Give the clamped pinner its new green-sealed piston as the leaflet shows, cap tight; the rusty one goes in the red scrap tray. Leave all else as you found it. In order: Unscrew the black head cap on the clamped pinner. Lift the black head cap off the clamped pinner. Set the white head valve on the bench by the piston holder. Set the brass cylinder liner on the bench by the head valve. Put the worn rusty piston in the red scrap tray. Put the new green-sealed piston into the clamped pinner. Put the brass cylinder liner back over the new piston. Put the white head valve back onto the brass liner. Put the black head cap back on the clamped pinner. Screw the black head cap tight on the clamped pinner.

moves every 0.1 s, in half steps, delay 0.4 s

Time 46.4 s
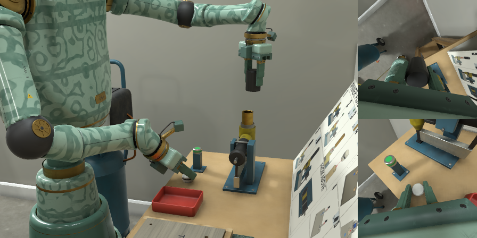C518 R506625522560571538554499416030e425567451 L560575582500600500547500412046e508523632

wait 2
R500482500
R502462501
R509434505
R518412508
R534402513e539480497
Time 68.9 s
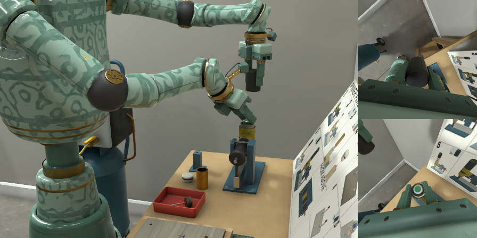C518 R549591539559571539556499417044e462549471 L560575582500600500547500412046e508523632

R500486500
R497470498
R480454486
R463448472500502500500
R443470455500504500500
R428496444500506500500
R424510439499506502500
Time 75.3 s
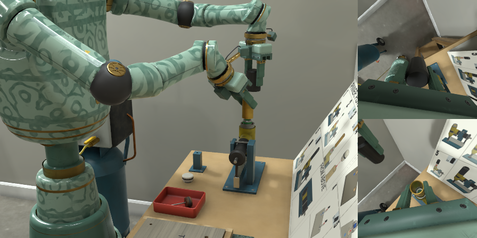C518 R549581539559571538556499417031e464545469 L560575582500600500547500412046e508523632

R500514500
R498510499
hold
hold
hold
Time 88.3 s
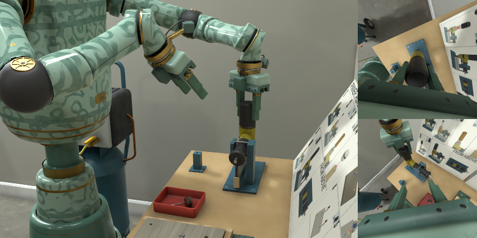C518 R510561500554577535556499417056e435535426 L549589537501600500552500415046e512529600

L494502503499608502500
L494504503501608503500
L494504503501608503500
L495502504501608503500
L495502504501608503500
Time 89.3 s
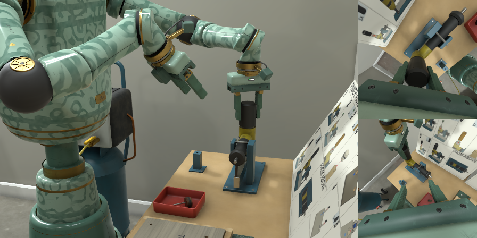C518 R510561500554577535556499417056e435535426 L549589537501600499400501493046e510533599

L497502505502608501500
L498502503502608501500
L498502503502608501500
L499502502502608501500
L499502502502606501500
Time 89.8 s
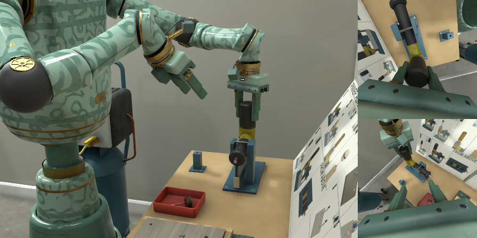C518 R510561500554577535556499417056e435535426 L548589537501600499442501581046e509535599

L499502502502606501500
L498502499502608501500
L498502499502608501500
L497502498500606500500
L497502498500600500500
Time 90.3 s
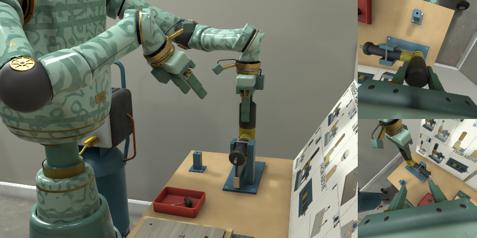C518 R510561500554577535556499417056e435535426 L548589537500600499540501592046e508537599

L495502497500562500500
hold
L495502497500504500500
hold
hold
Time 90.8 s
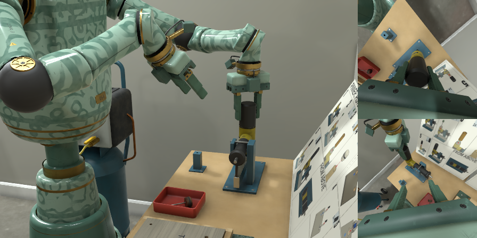C518 R510561500554577535556499417056e435535426 L548589538500600500598500521046e508538598

L495502497500500500514
hold
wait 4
L498500499501492498500
L500500500501454498500
L500498500500412500500
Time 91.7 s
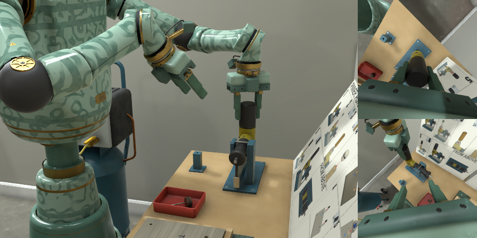C518 R510561500554577535556499417056e435535426 L548589538500600500599500517046e508538598

L500498500500394500500
L500498500500392500500
L499500502500392500500
L501500503501392498500
L502498501501392498500
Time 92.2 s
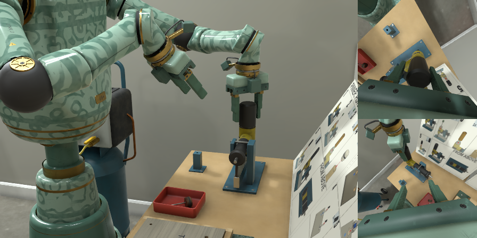C518 R510561500554577535556499417056e435535426 L548590537500600500587500549060e508538598

L500498500500392500500
L500500500500392500500
L499500502500392500500
L499498502500392500500
L499498502500392500500
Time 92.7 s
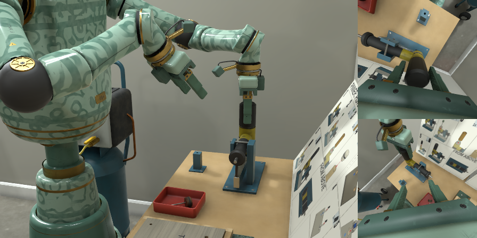C518 R510561500554577535556499417056e435535426 L548590537501600500502500600060e508537599

L500500500502392501500
L500498500502392501500
L500498500501392498500
L499500502501392498500
L499500502500392500500
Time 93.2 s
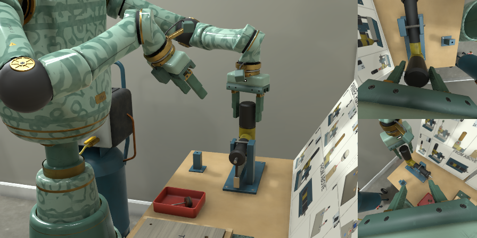C518 R510561500554577535556499417056e435535426 L548590538500600500414500552060e509535599

L500498500500392500500
L500498500500392500500
L500498500500394500500
L499500502500392500500
L499500502500398500500
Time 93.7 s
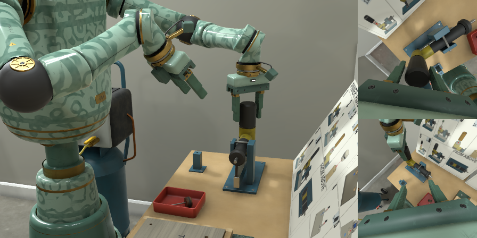C518 R510561500554577535556499417056e435535426 L548590538500600500412500453060e510533599

L500498500500438500500
hold
hold
hold
L499500502500500500460
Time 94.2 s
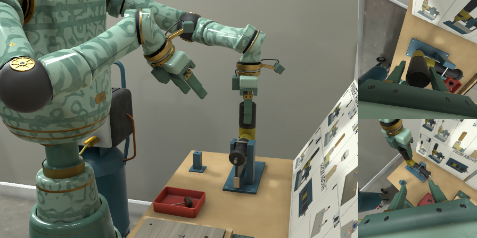C518 R510561500554577535556499417056e435535426 L548590538500600500494500400060e511531600

L499500502500500500460
L501500503501500498460
L501498503501500498490
L501498503501524498490
L501500503501568498490
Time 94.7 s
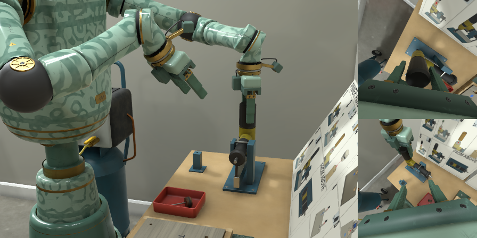C518 R510561500554577535556499417056e435535426 L548590537500600499503499400048e511531600

L501500503500600500500
L501500503500608500500
L499500502500610500500
L499500502500610500500
L499500502500608500500
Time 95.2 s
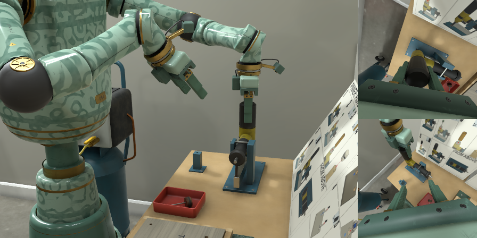C518 R510561500554577535556499417056e435535426 L548590537500600500479500402046e511531600

L499500502499608502500
L497500501499608502500
L497500501499608502500
L497500501499610502500
L496500502499608502500
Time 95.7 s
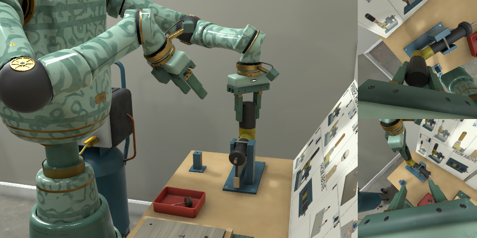C518 R510561500554577535556499417056e435535426 L548590537500600500405500468046e510533599

L496500502501608503500
L495498501501608503500
L495498501501608503500
L495500501501608503500
L495500501501610503500
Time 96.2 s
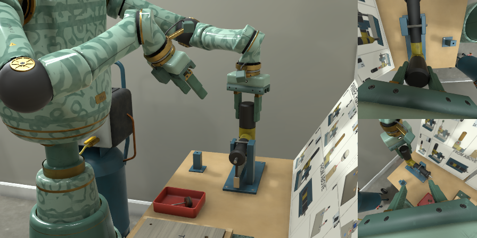C518 R510561500554577535556499417056e435535426 L549590537501600500425501566046e509535599

L495498501502610504500
L495498501502608504500
L495498501502608501500
L495498501502608501500
L493498500502608501500
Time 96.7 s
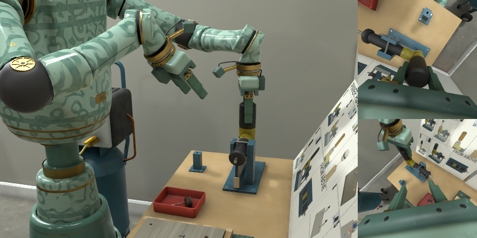C518 R510561500554577535556499417056e435535426 L549590537501600499518501598046e508537599

L493498500502584501500
L493498500502540501500
hold
hold
L493498500502500501514
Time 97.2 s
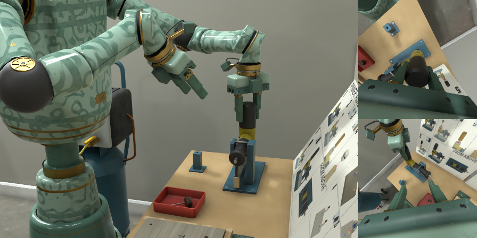C518 R510561500554577535556499417056e435535426 L548590537501600499594500534046e507538598

hold
L496498500
hold
L502500501502492501500
L500498500500454500500
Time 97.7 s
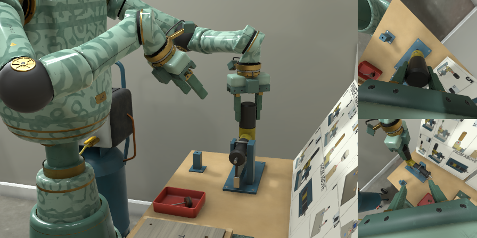C518 R510561500554577535556499417056e435535426 L548590537500600499599500517060e507539598

L500498500501414498500
L499500502501396498500
L500500500500392500500
L500498500500392500500
L499498502500392500500
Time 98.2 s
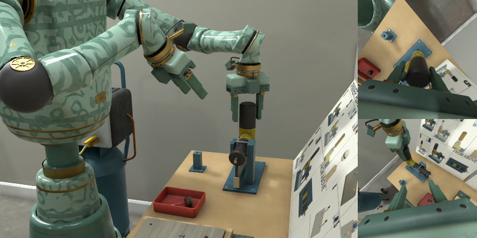C518 R510561500554577535556499417056e435535426 L548590537500600500595500532060e507538598

L499498502501392498500
L500498500501392498500
L500500500500392500500
L499500502500392500500
L499498502500392500500
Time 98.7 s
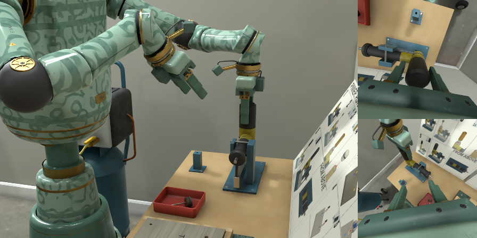C518 R510561500554577535556499417056e435535426 L548590537500600500522500598060e508537598

L500498500500392500500
L502500501500392500500
L502500501500392500500
L499498502500392500500
L499498502502392501500
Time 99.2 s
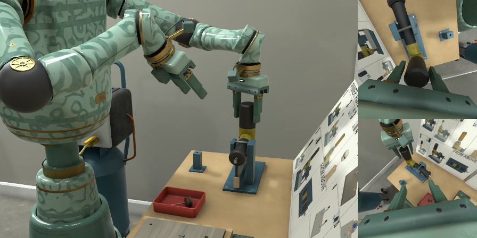C518 R510561500554577535556499417056e435535426 L548590537500600500427500568060e509536599

L500500500502394501500
L498500499500392500500
L499498502501392498500
L501498503501392498500
L500498500500392500500
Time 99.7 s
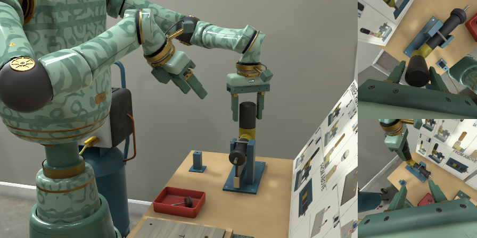C518 R510561500554577535556499417056e435535426 L548590538500600500404500472060e510534599

L500500500500400500500
L500500500500438500500
L499498502500480500500
hold
hold
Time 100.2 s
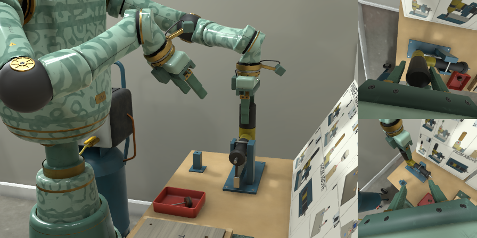C518 R510561500554577535556499417056e435535426 L548590538500600500476500403060e511532600

L498500499500500500460
L498500499500500500460
L500500500500500500460
L501498503500500500490
L501498503500508500490
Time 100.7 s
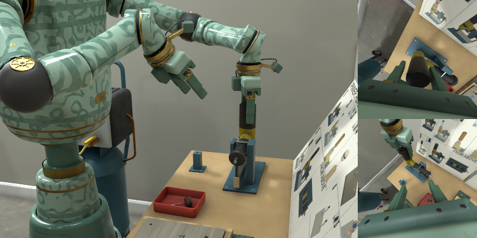C518 R510561500554577535556499417056e435535426 L549590538500600500503500400060e511531600

L501498503500546500490
L501498503500588500500
L501498503500606500500
L499498502500608500500
L499498502499610502500
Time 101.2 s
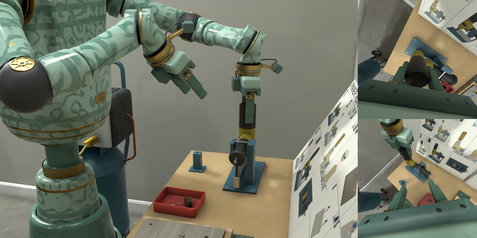C518 R510561500554577535556499417056e435535426 L548590537500600500501500400047e511531600

L499498502499608502500
L499498502499608502500
L497498501499608502500
L497498501499608502500
L497498501501608503500
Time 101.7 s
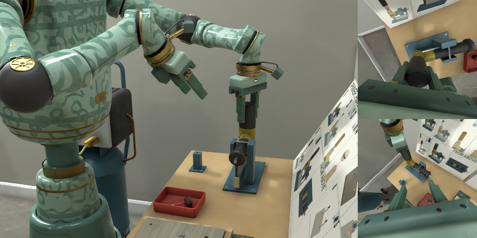C518 R510561500554577535556499417056e435535426 L548590537500600500419500441047e510533599

L497498501501608503500
L496498500501610503500
L495498501501610503500
L495498501501608503500
L495498501501608503500
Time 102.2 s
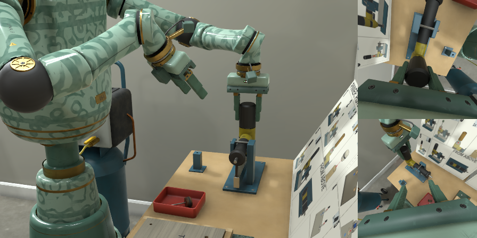C518 R510561500554577535556499417056e435535426 L549590537501600500408501539047e509535599

L495498501502608504500
L495498501503608502500
L495498501502608501500
L493498500502610501500
L493498500502610501500
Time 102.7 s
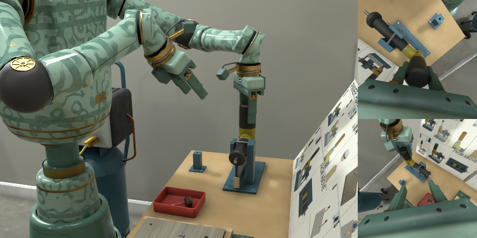C518 R510561500554577535556499417056e435535426 L549590537501600499487501599047e508537599

L493498500502608501500
L493498500502600501500
L493498500502562501500
L495498501503522499500
hold
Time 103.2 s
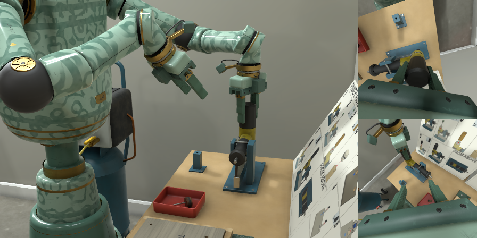C518 R510561500554577535556499417056e435535426 L549590537501600499579500561047e508538598

hold
L495498501503500499514
hold
hold
hold
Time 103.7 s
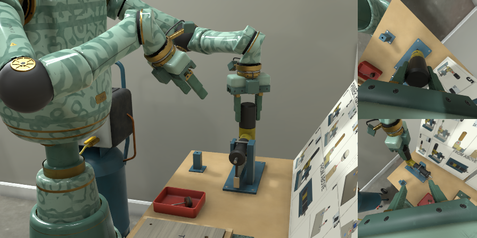C518 R510561500554577535556499417056e435535426 L548590537500600499599500517047e507539598

L500500500500474500500
L500500500500430500500
L500498500500402500500
L500498500500394500500
L499500502500392500500
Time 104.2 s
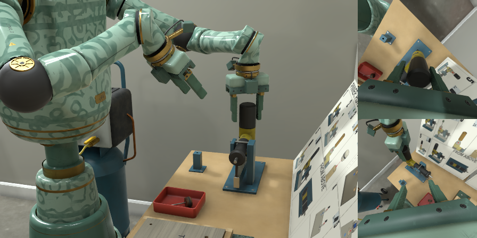C518 R510561500554577535556499417056e435535426 L548590537501600500599499517061e507539598

L499500502500392500500
L499498502501392498500
L500498500503392499500
L500498500500392500500
L500500500500392500500
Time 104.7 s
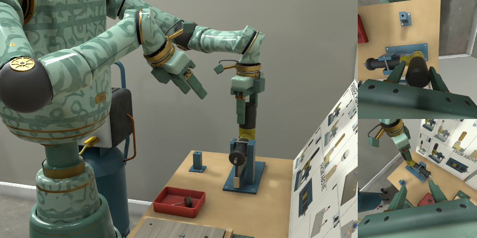C518 R510561500554577535556499417056e435535426 L548590537500600500551500586061e508538598

L499500502500392500500
L499498502500392500500
L499498502500392500500
L500500500500392500500
L500500500500392500500
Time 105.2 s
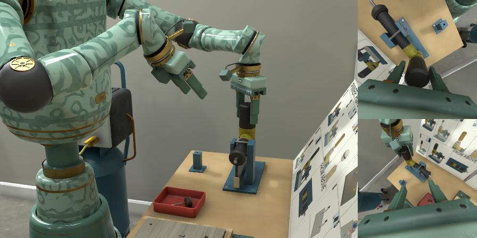C518 R510561500554577535556499417056e435535426 L548590537500600500452500588061e509536598

L501498503502392501500
L499498502502392501500
L500500500501392498500
L500500500501392498500
L499498502500392500500
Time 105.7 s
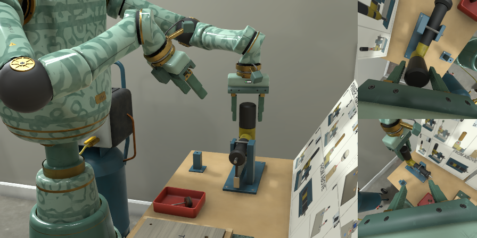C518 R510561500554577535556499417056e435535426 L548590537500600499400500503061e509535599

L500498500500392500500
L500498500500392500500
L500500500500418500500
L499500502500462500500
L497498501500490500500
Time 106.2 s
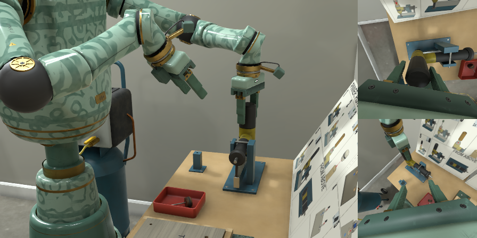C518 R510561500554577535556499417056e435535426 L548590538500600500447500415061e510533600

hold
hold
L500500500500502500460
L500500500500500500460
L500498500500500500460
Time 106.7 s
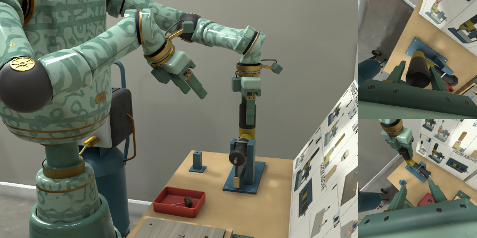C518 R510561500554577535556499417056e435535426 L548590538500600500504500400061e511532600

L501498503501500498490
L501498503500526500490
L501498503500570500490
L501498503500598500500
L499498502500608500500
